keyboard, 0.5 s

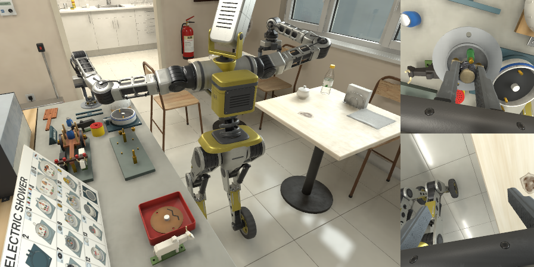R 397 456 1482, 0 100 0, 94 0 35, 110. L -572 554 1201, -1 100 0, 89 1 46, 22. Base. Camera 697, 0 54 84, 100 1 0

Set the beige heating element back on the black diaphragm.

L> d110 f3 w3 x4
